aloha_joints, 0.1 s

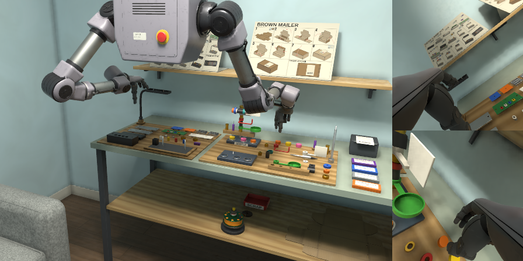R joints 20 16 75 32 -62 -28, 578 -359 877, 0 0 -100, 94 35 0, 41, tips 15 19 124, 23 75 125, 5 75 125, -11 40 66, -27 38 60. L joints -44 21 136 -17 -27 34, 339 310 1030, 50 0 -86, -86 0 -50, 96, tips 15 12 123, 26 -105 124, 5 -106 125, -16 -106 122, -40 -102 103. Torso joints 651. Base. Camera -1104 -601 1377, 88 37 -30, 39 -92 2
[-0.774, 0.360, 2.382, -0.290, -0.474, 0.594, 1.00, 0.015, 0.012, 0.123, 0.026, -0.105, 0.124, 0.005, -0.106, 0.125, -0.016, -0.106, 0.122, -0.040, -0.102, 0.103, 0.344, 0.282, 1.302, 0.555, -1.075, -0.489, 0.43, 0.015, 0.019, 0.124, 0.023, 0.075, 0.125, 0.005, 0.075, 0.125, -0.011, 0.040, 0.066, -0.027, 0.038, 0.060, 0.651, 0.000, 0.000, 0.000]

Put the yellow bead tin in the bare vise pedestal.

[-0.773, 0.361, 2.381, -0.290, -0.475, 0.594, 1.00, 0.015, 0.012, 0.123, 0.026, -0.105, 0.124, 0.005, -0.106, 0.125, -0.016, -0.106, 0.122, -0.040, -0.102, 0.103, 0.380, 0.343, 1.153, 0.660, -0.997, -0.589, 0.43, 0.015, 0.019, 0.124, 0.023, 0.075, 0.125, 0.005, 0.075, 0.125, -0.011, 0.040, 0.066, -0.027, 0.038, 0.060, 0.651, 0.000, 0.000, 0.000]
